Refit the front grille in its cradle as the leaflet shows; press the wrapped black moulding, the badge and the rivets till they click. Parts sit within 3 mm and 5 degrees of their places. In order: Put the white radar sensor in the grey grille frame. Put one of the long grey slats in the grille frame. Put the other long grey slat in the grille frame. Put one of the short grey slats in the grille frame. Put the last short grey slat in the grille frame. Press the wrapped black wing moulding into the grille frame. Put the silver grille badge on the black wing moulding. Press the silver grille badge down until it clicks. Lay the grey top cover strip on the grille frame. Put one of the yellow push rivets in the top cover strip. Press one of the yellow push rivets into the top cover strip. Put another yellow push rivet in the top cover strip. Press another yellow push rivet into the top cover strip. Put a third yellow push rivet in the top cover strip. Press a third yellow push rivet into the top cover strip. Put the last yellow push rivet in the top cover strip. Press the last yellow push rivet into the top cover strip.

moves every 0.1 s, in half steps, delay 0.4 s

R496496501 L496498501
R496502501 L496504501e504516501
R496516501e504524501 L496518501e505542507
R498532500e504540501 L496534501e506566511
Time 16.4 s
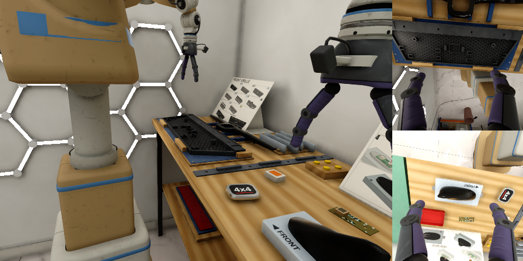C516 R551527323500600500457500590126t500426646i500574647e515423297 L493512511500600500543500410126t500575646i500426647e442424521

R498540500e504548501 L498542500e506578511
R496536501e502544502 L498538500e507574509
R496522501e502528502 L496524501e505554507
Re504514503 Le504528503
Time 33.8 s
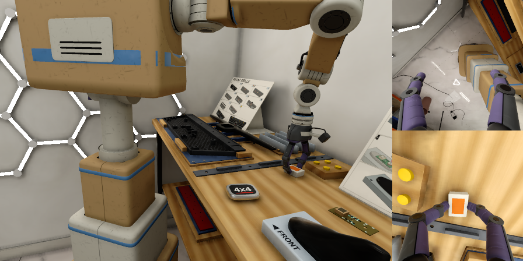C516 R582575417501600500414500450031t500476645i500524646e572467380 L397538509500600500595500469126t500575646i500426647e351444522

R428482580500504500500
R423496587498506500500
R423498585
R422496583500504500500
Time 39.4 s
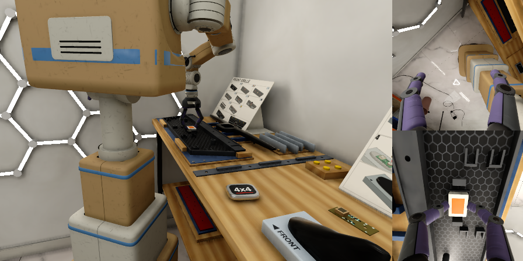C516 R497571518502600499405502468032t500476645i500524646e525474482 L396538509500600500595500469126t500575646i500426647e351444522

Rt500489500i500511500
Rt500493500i500507500
hold
hold
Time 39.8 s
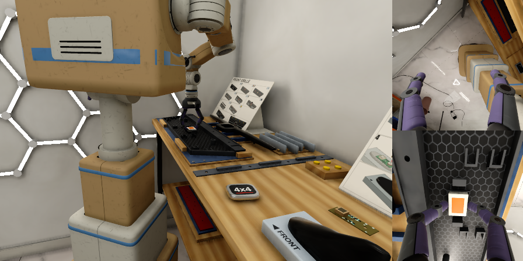C516 R497571518502600499405502468039t500472646i500528646e525475482 L396538509500600500595500469126t500575646i500426647e351444522

hold
R502474498t500512500i500488500
R507450495
R532438484t500512500i500488500
R560444470t500507500i500492500e568454479
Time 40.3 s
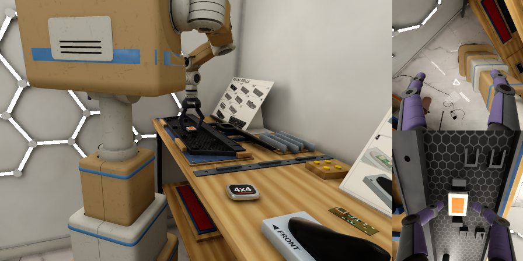C516 R497571518503600499405502468056t500464646i500536646e525475482 L396538509500600500595500469126t500575646i500426647e351444522

R585466460t500511497i500484495
R599486454498500502500t500503500i500497500
R606496451t500505499i500492498
R605498454t500519492i500474488
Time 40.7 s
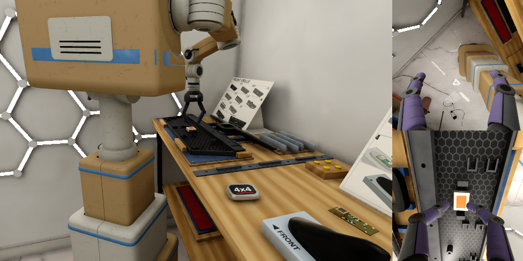C516 R504560515503600500405503468029t500477646i500523646e534467479 L396538509500600500595499469126t500575646i500426647e351444522

R605498454t500505499i500493499
R602498452t500494503i500508504
R602498452500500500500
R604498452
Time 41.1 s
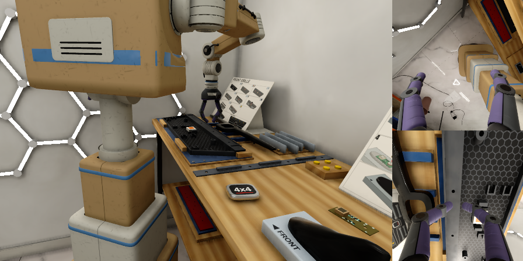C516 R525559506501600500405501468005t500488643i500509643e553464468 L396538509500600500595500469126t500575646i500426647e351444522

R605498454e546490439
R601498454500500500500
R601496454
R601496454
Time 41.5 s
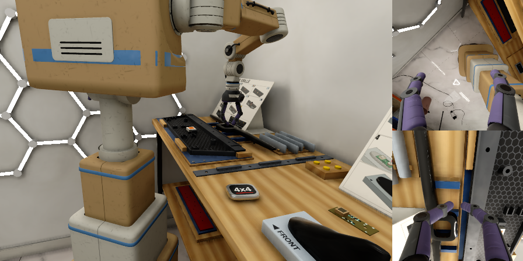C516 R544559497501600500405501468016t500483646i500515646e563464458 L396538509500600500595500469126t500575646i500426647e351444522

R603496454500500500500
R603496454
R597496455
R595496457
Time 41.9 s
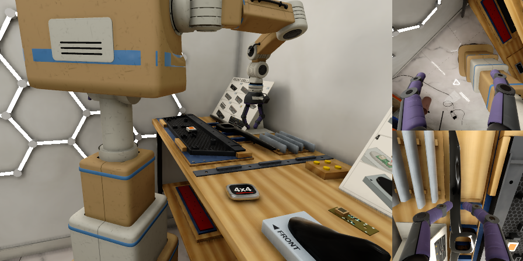C516 R569559487500600500405500467019t500482646i500517646e574462440 L397538509500600500595500469126t500575646i500426647e351444522

R574496466
R551498475
R524500487500500500500
R505500495
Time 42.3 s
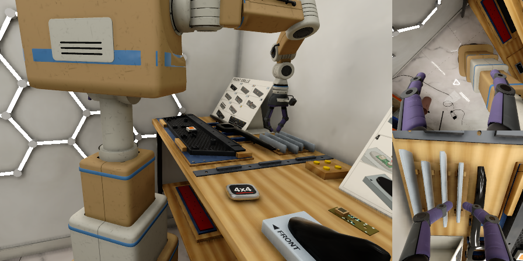C516 R588559478500600500405500467019t500482646i500517646e576463433 L397538509500600500595500469126t500575646i500426647e351444522

hold
R496498499
hold
hold
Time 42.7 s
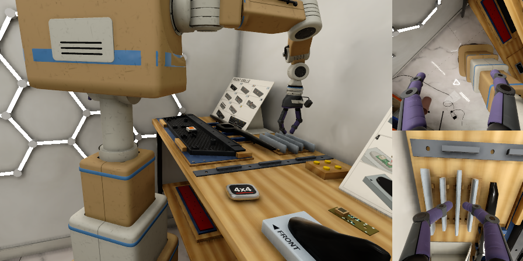C516 R598559474499600500405499468019t500482646i500517646e577463431 L397538509500600500595500469126t500575646i500426647e351444522

hold
hold
R496496499
R492496501
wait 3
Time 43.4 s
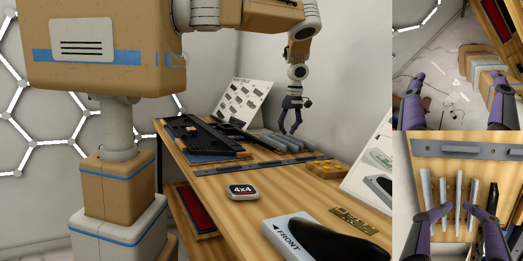C516 R598560474499600500405499468019t500482646i500517646e577464431 L397538509500600500595500469126t500575646i500426647e351444522

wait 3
R490508513
R484522530
R483532541500500498500
R485536538
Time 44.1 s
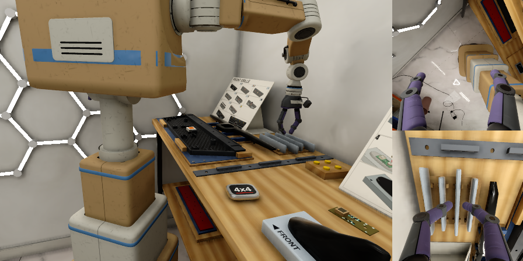C516 R597560474499600500405499468019t500482646i500517646e577463431 L397538509500600500595500469126t500575646i500426647e351444522

R489536522
R493530505
R497516496
hold
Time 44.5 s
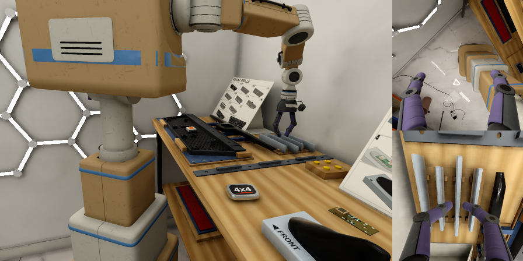C516 R595566482500600499405500467019t500482646i500517646e573468440 L397538509500600500595500469126t500575646i500426647e351444522

hold
Ri500501500
Rt500505500i500495500
hold
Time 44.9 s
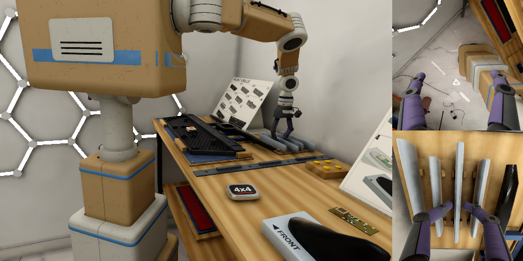C516 R594571483500600500405500468019t500482646i500517646e572471442 L397538509500600500595500469126t500575646i500426647e351444522

Rt500505500
Rt500505500i500495500
Rt500501500i500499500
Rt500508496i500488494
Rt500515492i500476488
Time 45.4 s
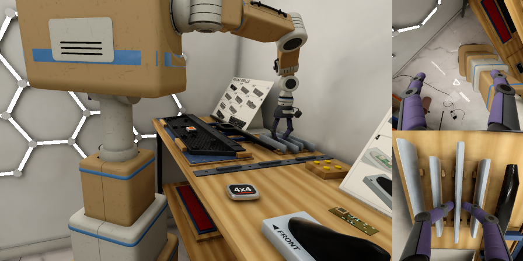C516 R594571483500600500405500467012t500486646i500514647e572471442 L397538509500600500595500469126t500575646i500426647e351444522

Rt500521489i500470483
hold
R496496499
hold
hold
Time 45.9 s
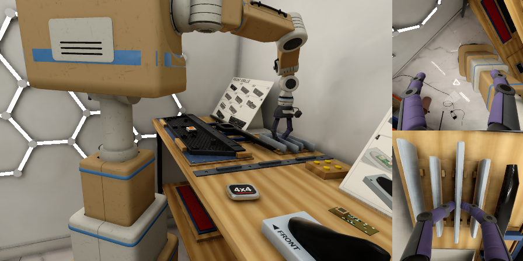C516 R594571483500600500405500468006t500489645i500511646e572471442 L397538509500600500595500469126t500575646i500426647e351444522

hold
R485496494
R475496491
R479496491
R487496494
hold
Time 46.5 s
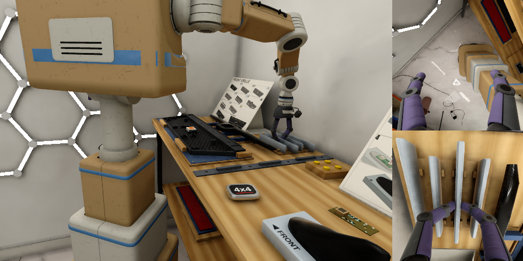C516 R593571483500600500405500468006t500489645i500511646e573471441 L397538509500600500595500469126t500575646i500426647e351444522

hold
hold
hold
hold
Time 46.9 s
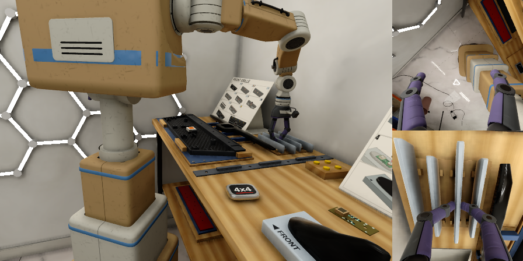C516 R591571482501600500405500468006t500489645i500511646e574470440 L397538509500600500595500469126t500575646i500426647e351444522

R496474499
R494450497
R481434496
R461432495
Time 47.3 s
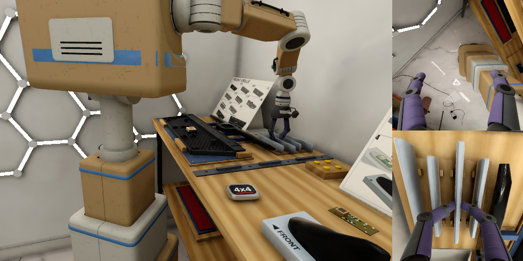C516 R591571482500600500405500468006t500489645i500511646e573470440 L397538509500600500595500469126t500575646i500426647e351444522

R430454491
R406482488500500502500
R395496488
R393498488501500504500
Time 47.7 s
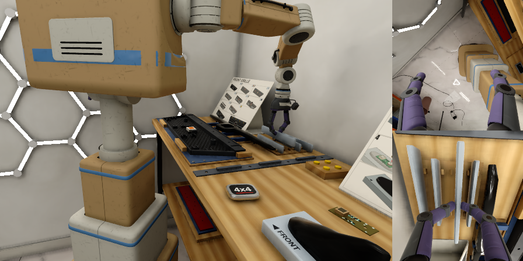C516 R587560482500600500405501467006t500489645i500511646e576464435 L397538509500600500595500469126t500575646i500426647e351444522

R389498489
R391498486e492500529
R389498487501500504500e487500540
R393496488e484504543
